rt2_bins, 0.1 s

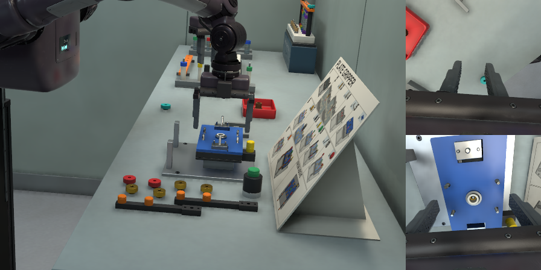R 528 -46 97, 0 0 -100, 100 8 0, 110. L 441 304 182, 0 0 -100, -74 -67 0, 36. Base. Camera 653 -1411 525, -12 94 -32, 99 14 6

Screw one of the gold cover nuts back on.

0 128 128 131 128 128 128 0 128 128 128 128 128 128 171 128 128 128
